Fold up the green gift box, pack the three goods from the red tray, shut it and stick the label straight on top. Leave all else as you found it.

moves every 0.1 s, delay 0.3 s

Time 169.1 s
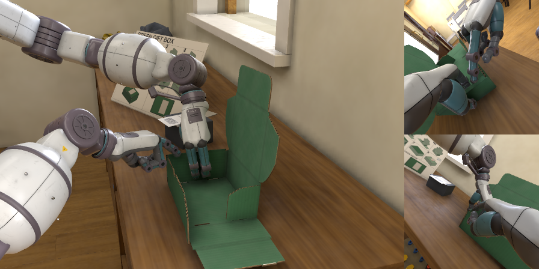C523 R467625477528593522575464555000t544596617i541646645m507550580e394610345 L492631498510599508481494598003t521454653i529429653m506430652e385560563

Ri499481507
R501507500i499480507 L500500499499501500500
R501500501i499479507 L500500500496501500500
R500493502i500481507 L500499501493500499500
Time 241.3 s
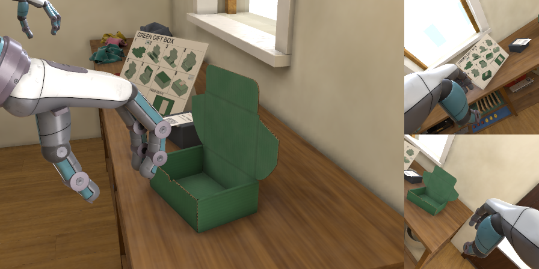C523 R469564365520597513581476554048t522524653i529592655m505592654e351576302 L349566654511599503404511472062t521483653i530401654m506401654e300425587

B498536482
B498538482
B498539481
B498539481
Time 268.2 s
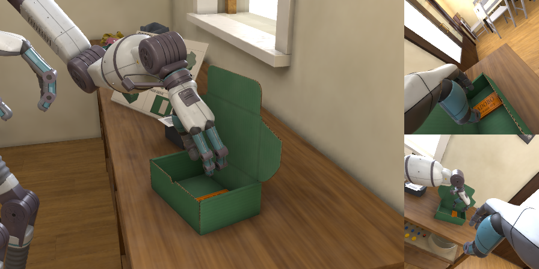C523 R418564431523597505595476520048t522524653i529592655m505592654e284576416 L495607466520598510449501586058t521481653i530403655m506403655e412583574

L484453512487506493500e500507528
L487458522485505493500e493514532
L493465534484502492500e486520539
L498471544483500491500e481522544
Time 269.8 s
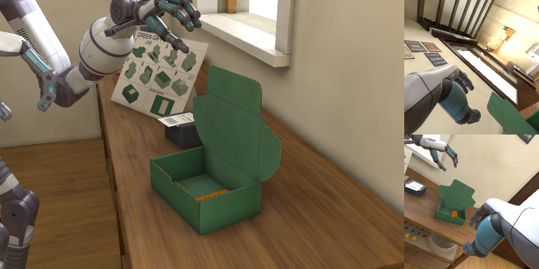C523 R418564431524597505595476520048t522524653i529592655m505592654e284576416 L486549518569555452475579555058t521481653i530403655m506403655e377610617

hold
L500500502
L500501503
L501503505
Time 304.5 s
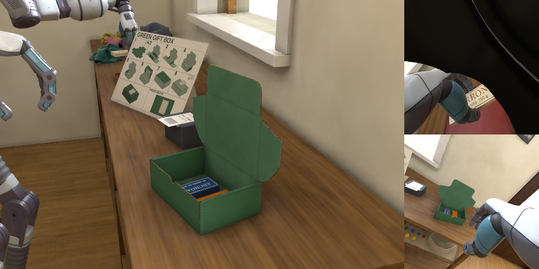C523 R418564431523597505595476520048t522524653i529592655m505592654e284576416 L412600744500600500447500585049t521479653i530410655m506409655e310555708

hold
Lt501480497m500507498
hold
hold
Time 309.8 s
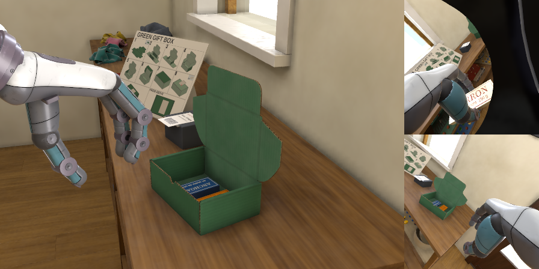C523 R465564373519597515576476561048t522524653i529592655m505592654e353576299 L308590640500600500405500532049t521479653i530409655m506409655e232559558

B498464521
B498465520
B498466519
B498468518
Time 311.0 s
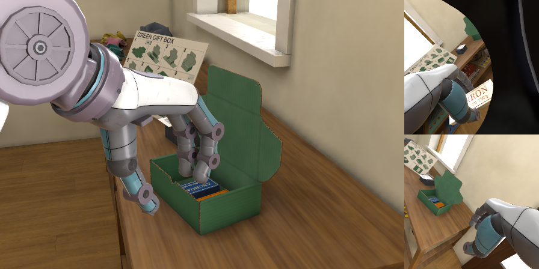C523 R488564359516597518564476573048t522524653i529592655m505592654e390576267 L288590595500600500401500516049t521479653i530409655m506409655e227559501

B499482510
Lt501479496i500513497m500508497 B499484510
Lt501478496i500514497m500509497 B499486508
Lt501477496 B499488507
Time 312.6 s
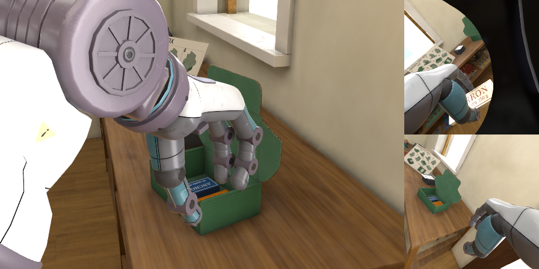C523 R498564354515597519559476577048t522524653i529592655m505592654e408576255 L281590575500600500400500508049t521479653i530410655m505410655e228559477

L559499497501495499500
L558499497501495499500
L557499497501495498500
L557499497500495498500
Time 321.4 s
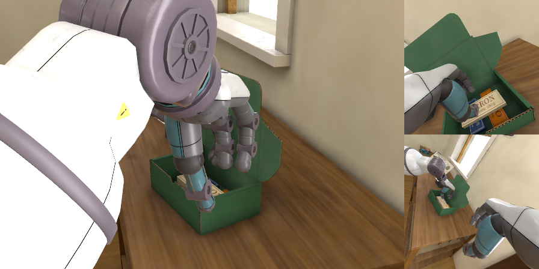C523 R501565365514597518541477588056t521520653i530596655m505596654e419570255 L495612472511599506414513450033t523464651i530413653m506408653e360600480

R507502525499486498500 L488482505502519500500
R507502525499486498500 L488483505502519501500
R507502525499487498500 L490484506502518501500
R506501525499487498500 L493484509501518500500
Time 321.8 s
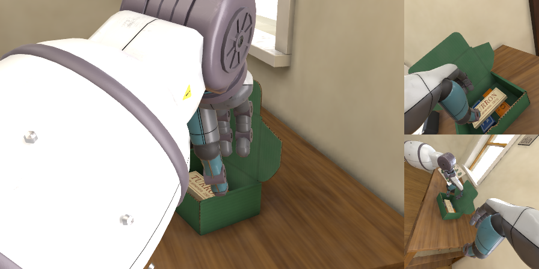C523 R504565375514597519525478594056t521520653i530596655m505597654e431565257 L490604473512599508406514470055t522479653i530404654m506404655e356596490

R506501526499487498500 L495487512501519501500
R506501526499487498500 L496488514502519501500
R507502526499486498500 L497489515502519500500
R507502525499486498500 L497489515501519500500
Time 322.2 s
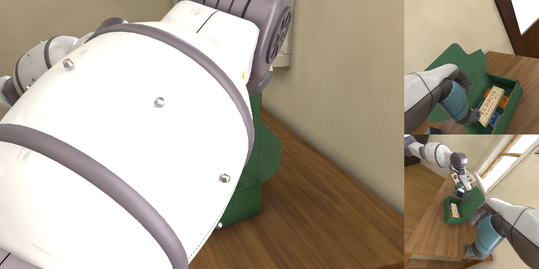C523 R507566387513597519502480598056t521520653i530596655m505597654e444561263 L486597476514599508401514500055t522480653i530404654m506404655e352590501

R507502525499487498500 L497488515501518501500
R506502525499487497500 L497488515502518501500
R506502525498487497500 L498489514502519500500
R506501526498487498500 L498488514502519500500
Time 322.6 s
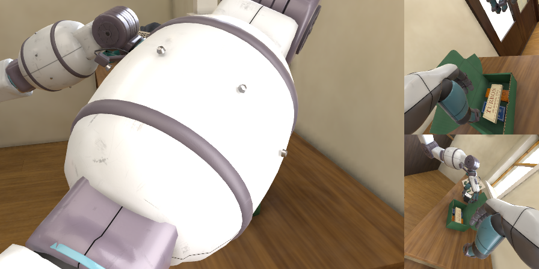C523 R509567398512597520481483597056t521520653i530596655m505597654e455562275 L484592482515598508405513528055t522480653i530404654m506404655e350582512

R507501526498487498500 L497488515502518500500
R507501526498487498500 L497488515501518501500
R506502525499487498500 L497488515501518501500
R506501525499487497500 L498488515502519501500
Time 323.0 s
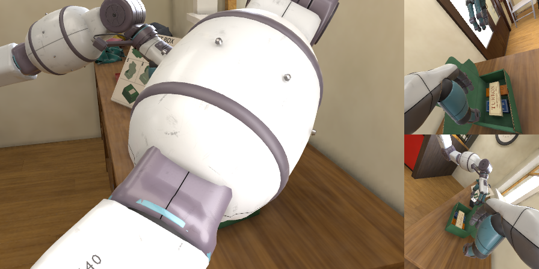C523 R512568409511597520462486592056t521520653i530596655m505597654e464563288 L483586488517598508416511553055t522480653i530404654m506404655e350573520

R506502525498487497500 L497489514502519500500
R507501526498487497500 L497487514502518500500
R507502526498487498500 L497488515502518501500
R506501526498487498500 L499488514503518501500
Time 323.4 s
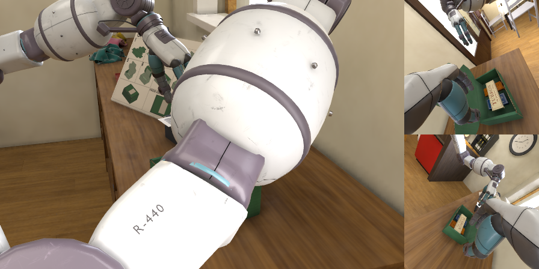C523 R515569420511597520444490583056t521520653i530596655m505597654e471564303 L482581494519598506433508574055t522480653i530404654m506404655e352566524

R506502525498486497500 L503493512503518501500
R507502525499487497500 L507497510503518501500
R508504524498487498500 L511500509503518501500
R508506523498487498500 L513501508503518501500
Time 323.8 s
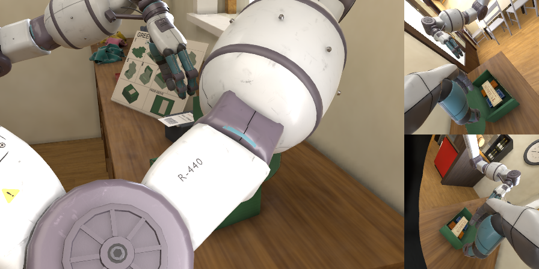C523 R517569429510598519431493572056t521520653i530596655m505597654e477561319 L481577499520598505452506588055t522480653i530404654m506404655e357560527

R509507522498487497500 L514502509503518501500
R510508521498487497500 L514502508503518501500
R510508521498487497500 L513502508503518500500
R509508522498487497500 L513502508503518500500
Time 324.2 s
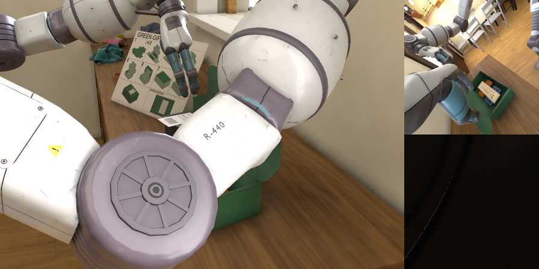C523 R521572441509598519416498555056t521520653i530596655m505597654e482558334 L485576504521598503481501598055t522480653i530404654m506404655e367555526

R509508522498487497500e507481530 L513502508503517501500
R509507520499488497500e509477524 L513501508503516501500
R506504512499492498500e506484514 L508500505503510500500
Re502495505
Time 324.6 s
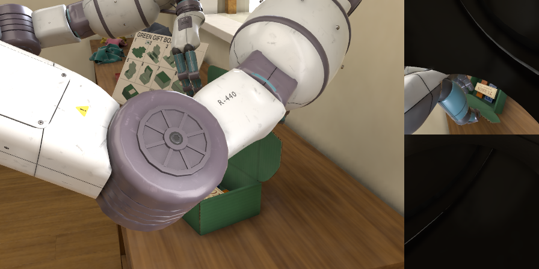C523 R525575450509598518407502537056t521520653i530596655m505597654e484553348 L491577507521598500508498600055t522480653i530404654m506404655e379549523

L499500500501500500500
hold
hold
hold
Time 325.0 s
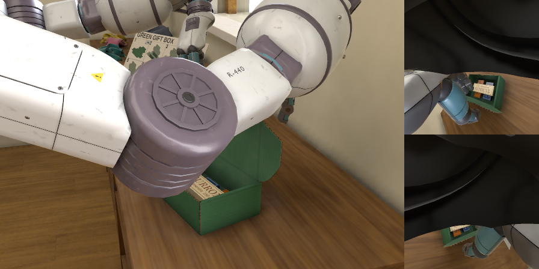C523 R527577454509598518404504527056t521520653i530596655m505597654e487547355 L494578509521598500520496598055t522480653i530404654m506404655e387544520

R501502500
R501502500 L500501500
R501502500
hold
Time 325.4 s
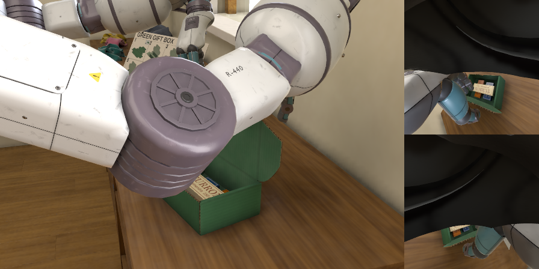C523 R527577454510598518404504528056t521520653i530596655m505597654e487546355 L494578509521598500520495598055t522480653i530404654m506404655e387544520

hold
R500508501 L500509501500499501500
R500517501500500501500 L500519501499498501500
R499524501500501501500 L500526500
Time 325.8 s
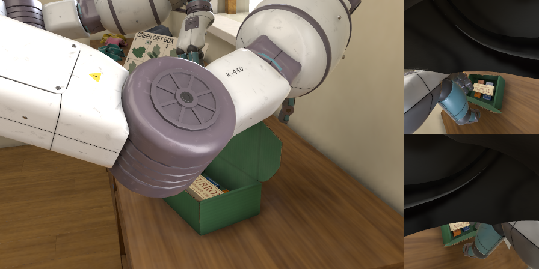C523 R527577454510598518404504528056t521520653i530596655m505597654e487547355 L494578509521598500520495598055t522480653i530404654m506404655e387544520

R500524501 L501525500500499500500e496508499
R500525500 L501524500500498500500e496507498
R499524499501502500500 L499524499499498500500e495509497
R499514501502507501500 L500515498498494499500
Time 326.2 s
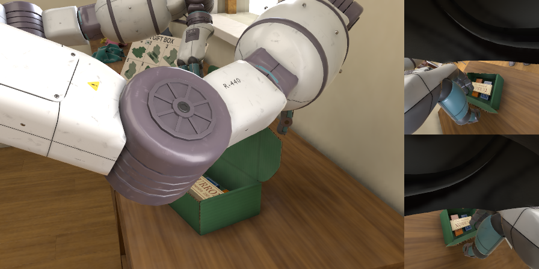C523 R527584455509598518404503528056t521520653i530596655m505597654e486549355 L494585509520598500518497598055t522480653i530404654m506404655e386547519

R498505501503511502500 L500505498498489498500
R498499501503513502500 L500499498497486497500
R497499501503514501500 L499500498497486497500
R497499500503513501500 L498500498497487498500
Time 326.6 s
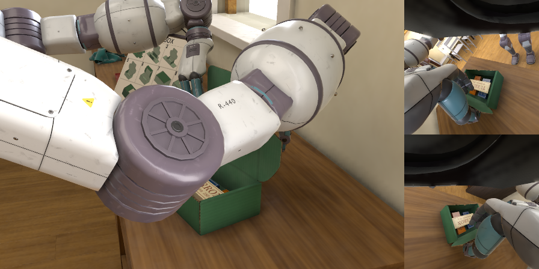C523 R527593455509598519406502535056t521520653i530596655m505597654e484553354 L494594509520598500511498599055t522480653i530404654m506404655e384550518

R497499499504512502500 L497500498497488498500
R497500498504512502500 L497499497497488498500
R495500498503512502500 L497499496497488498500
R495499498503511502500m500499500 L497499496497489498500m499500499
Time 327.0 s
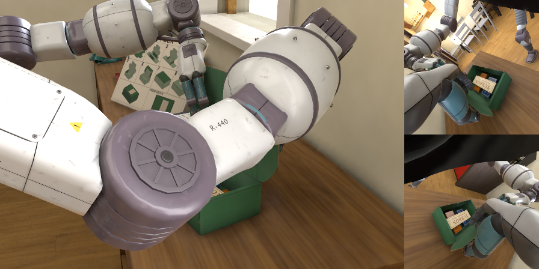C523 R526592455511597521415498552056t521520653i530596655m505597654e482558347 L494594508523597500491502600056t521480653i530404654m506404655e377555520

R495499499503511502500 L497499496497489497500t500500501
R495499500503512501500 L497499496497488497500t501500501
R494499500504512501500e494509482 L497499496497488498500
R494498500504511501500t502501500 L497499496497489498500m499501500
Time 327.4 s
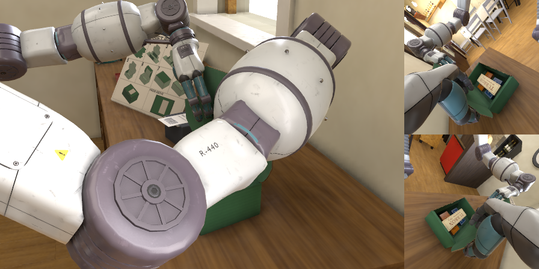C523 R524592455512597523425494566057t520519653i530596655m506597654e479563341 L492593506525597501475506597057t520481653i530404654m506403654e370560521

R495499500503511502500 L499499495497489498500t503499500
R495499502503511502500t503501500 L499499494497489498500
R494500502503511501500t503502500 L499499494497489497500t503498500
R492499504504512501500 L500499492497487497500t503498500m499500501e484508500
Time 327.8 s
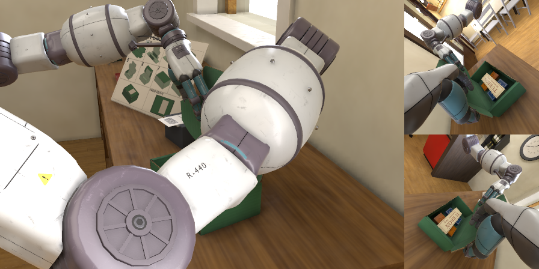C523 R522592455514596524437490577057t520519653i530596655m506596654e476566334 L491593504527596501460510591057t520481654i530404654m506404654e363564522

R490499506504513502500 L501499489497486497500t504498500m499499501
R489498508503513502500t503503500 L502499487497487498500t504497500
R490500508503511502500 L503500487497490498500
R491500510502507501500 L505499487498493498500m499497500
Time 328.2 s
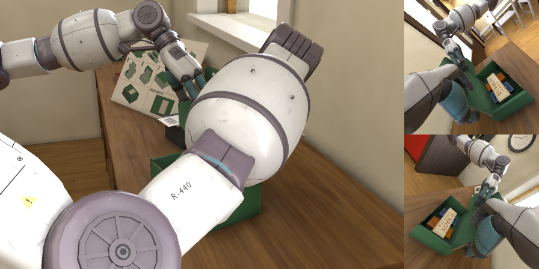C523 R520591456515595526449486585057t520518653i530596655m506595654e473570329 L491593502529596502447514584056t520482654i530404654m506406654e357568521

R492501511501504500500t502505499 L506500488499496499500t504496499m500497500
R493500512501501500500 L507501488500499500500m500496500
R494501510500498500500t502505500 L507501489500501500500
R495500509 L507501491500502500500t502496500
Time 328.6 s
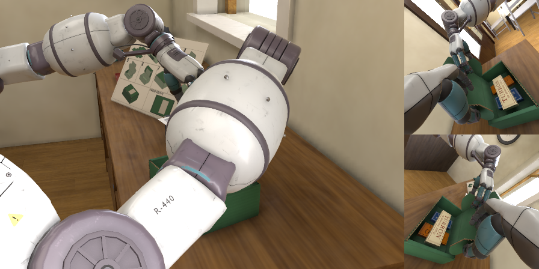C523 R515591460517595526463481591058t522518653i530596655m506596654e470574327 L493592497532595504435519574056t521482654i530404654m505405654e354571520

R495500508500498500500 L506500493
R496501506t501504500m500501500 L503500495500501501500t501496500
R497498504m501504500 L501497496501500501500t500496500
R499480500500504500500m501506501 L500480500500496500500
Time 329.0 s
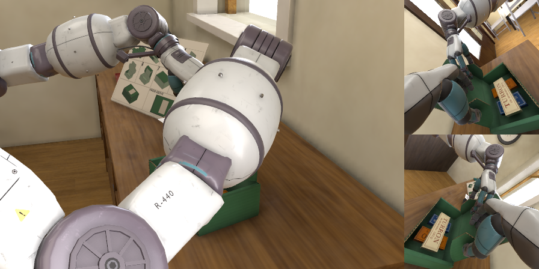C523 R514591463517595527463481591055t522519653i530596655m505594654e470574330 L496592493532595503436519574056t523481653i530404654m505404654e357572518

R502462497501509501500t500504500m501507501 L498463505499491499500t499497500m500494501
R505457494501511502500m500506500 L497457509497488500500
R507466492501512504500m500501500 L495466511495488501500m501500500
R510481491501512507500t499499500m500498500 L497480512492488502500t499501500m501502499
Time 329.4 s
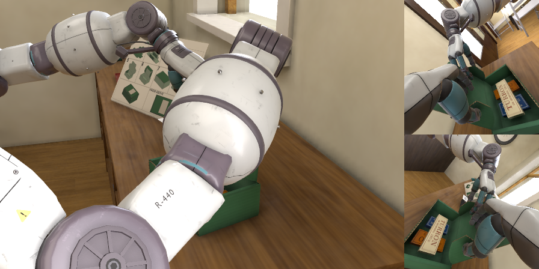C523 R514586464517595528467479592055t523520653i530596655m506596655e470574330 L496587493532595503433521571055t523479653i530404654m505403654e357571519

R512492491502513510500t499497500 L498493514490488503500t499502500m500503499
R512499492502513512500 L498499514489487504500
R511498492502512512500 L498499514489487504500t499502500m500502500
R510498492501512512500 L497498514489487504500m500501500
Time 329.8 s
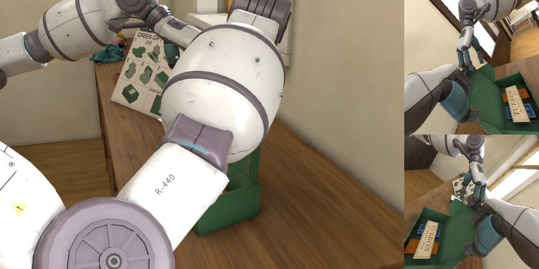C523 R517573460514595527485475596054t522522653i530596655m506597655e472571328 L494574497530595500421525556055t522478653i530404654m506402654e355568522

R510499491501513512500 L496499513489487504500
R511499491502513512500 L497499514489487504500
R511499491502513512500 L498499514489488504500
R511499492501513512500 L497500513489488504500m500499500
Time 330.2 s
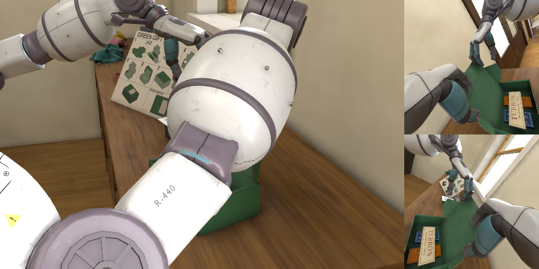C523 R521573457501596528508472596056t522520653i530596655m506596655e471572326 L493574503525596489410527535055t521480653i530404654m506404654e353570521

R510500492501512511500 L497500513489487504500
R510500491501512511500 L497500513489487504500
R510500491501513512500 L497499513489487504500
R511499491502513512500 L496499513489487504500
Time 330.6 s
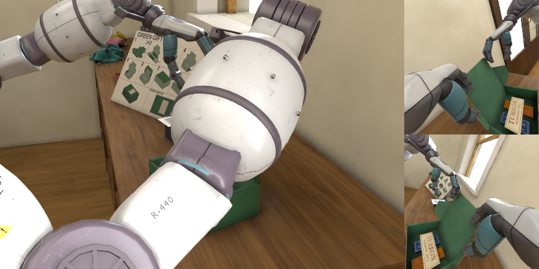C523 R525572453489595531531474591055t522520653i530596655m506596655e470573325 L491573508523595477404526513056t521480653i530404654m506404654e351571521

R512500493502512511500 L499500513489488504500
R520506506501508507500 L514506515493492502500
R527511518500504503500 L528511516497497501500
R521510516 L524510511
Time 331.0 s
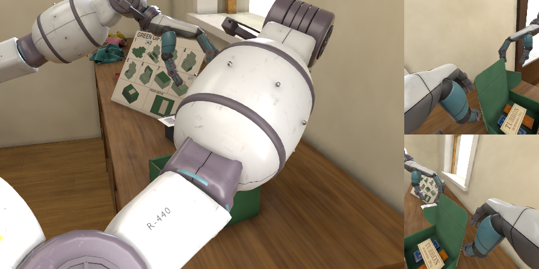C523 R529572449479591536552479583055t522520653i530596655m506596655e468575323 L490573513523591466403521490056t521480653i530404654m506404654e349573521

R509504507
hold
hold
hold
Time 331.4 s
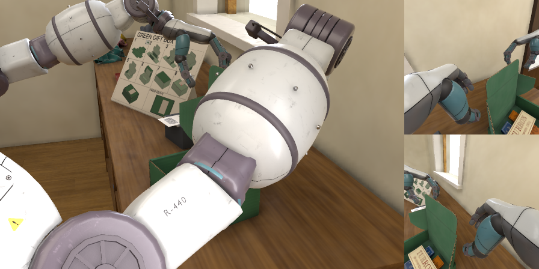C523 R538575455476590537557482580056t522520653i530596655m506596655e470574330 L498577519522590462403518485056t521480653i530404654m506404654e355572519

L501502501
L503503502
hold
hold
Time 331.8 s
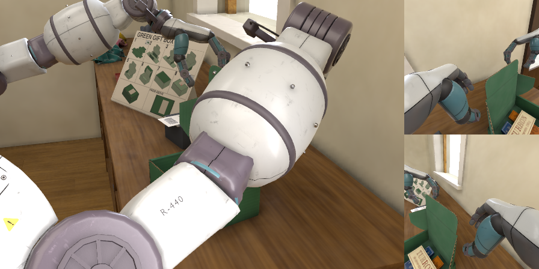C523 R537574454477590538557481580056t522520653i530596655m506596655e470574330 L497575518523590463403519485056t521480653i530404654m506404654e355572519

L499499500
hold
hold
R498505502499500501500t499504500i500495500m500496500 L502505498500500501500t500496500i500503500m500503500
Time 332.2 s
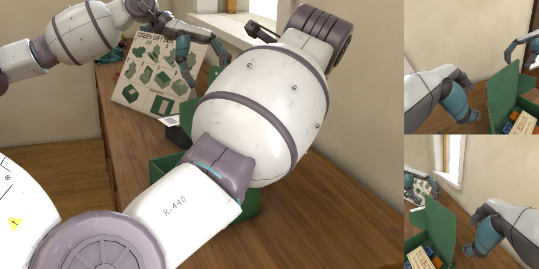C523 R537575454477590538557481580056t522520653i530596655m506596655e470574330 L498576518523590462403519485056t521480653i530404654m506404654e356572519

R495509503t499507500i500492500m500492500 L502509495499500502500t500493500i500507500m500507500
R494511504499501502500t500510500i500489500m500490500 L502511494499501502500t500490500i500510500m500509500
R494510503499501502500t500510500m500494500 L502510494499501501500t500489500i500510500m500510500
R496511502t500504500i500494500m500494500 L501510496t500498500i500501500m500501500
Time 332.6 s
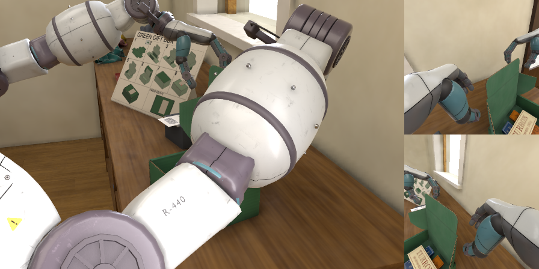C523 R536576455476590537557482580051t521522653i529593655m506594655e470574330 L498577518522590462403518485053t521479653i530405654m506405654e356572519

R497513500t500504500 L499512497t501489498i500507499m500504499
R497513499t500502499i500496499m500498499 L498513498t500499500i500502500m500502500
R497512499t501509498i500493498m500497499 L498512498i499500500m499500500
R497511499t500501500i501500500m500499500 L498511498t500491498i500506499m500503500
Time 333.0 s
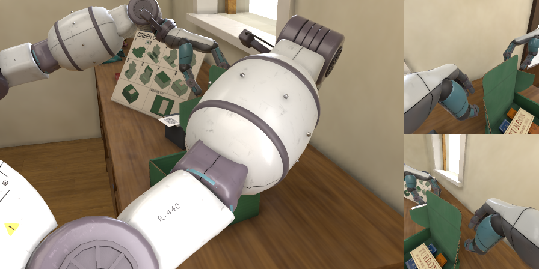C523 R534580456475590536558484580033t521532653i529584655m506586655e469576330 L499581516520590461402516486034t521469653i530415654m506414654e357573517

R496511500i500503500 L498511497t500501500i500501500m500501500
R492507500 L496508493t500498500i500501500
R488502500 L495503489t500505501i500497501m500501500
R486499502 L495499487
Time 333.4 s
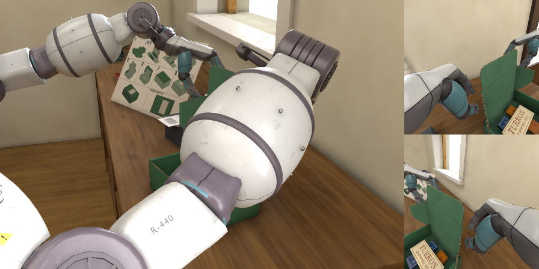C523 R533586455475590536558484580024t522536653i530580654m506582654e467578329 L498587515520590461402516486023t522462652i530420654m506417654e355575516

R487499505 L497499486
R488500507 L501500487500500501500
R490500509t501500500 L503500488
R492501509 L504500489
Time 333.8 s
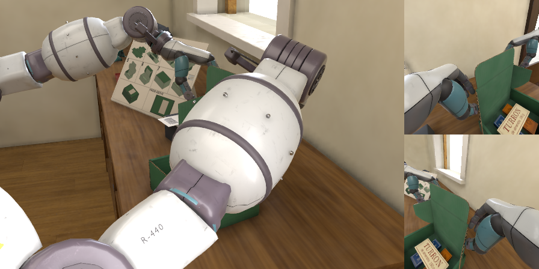C523 R528587456475590536558484580028t521534653i529582654m506582655e465580328 L496588510521590461402516486028t521466653i530418655m506418654e353578515

R492501507501500499500 L502501489500500499500
R486502500504500494500t503501500 L494502488503500494500
R479504493507500489500 L484504487507500488500t503498501e467516496
R476506488509500486500t504501500 L478506486508500485500
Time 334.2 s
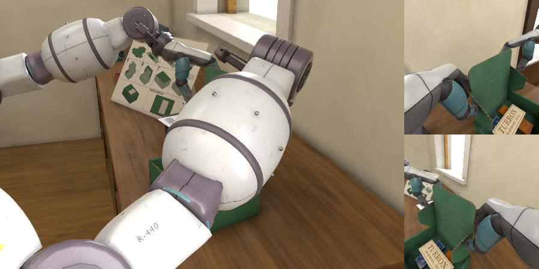C523 R524587459475590536558484580029t519533653i529582654m506582655e464581329 L497588506520590461402515486029t520468653i530418655m506418654e353578514

R476506487509500485500 L477506486508500485500
R478510487509500485500t504502500 L478510486509500485500t503498500
R479513488509500486500i501499501 L480513487509500485500
R481515489509500486500 L481515489508500485500t504499500i500501500
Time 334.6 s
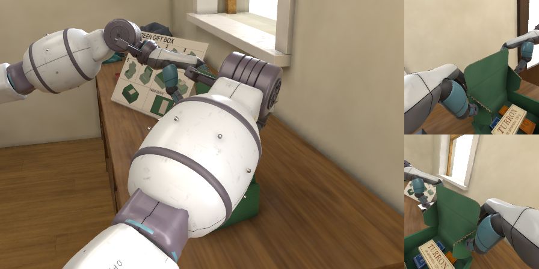C523 R517588456490589545554467577029t520533653i529583654m506582655e456587321 L491590501535589470406532488028t520467654i530417655m506418654e342584512

R481516489509500485500 L481516490508500485500
R483518489509500485500i500498500 L482518491508500484500
R485519488510500485500i500497499 L483519492509500484500
R487521489510500485500t501501500 L484520493509500485500t502500499i500502499
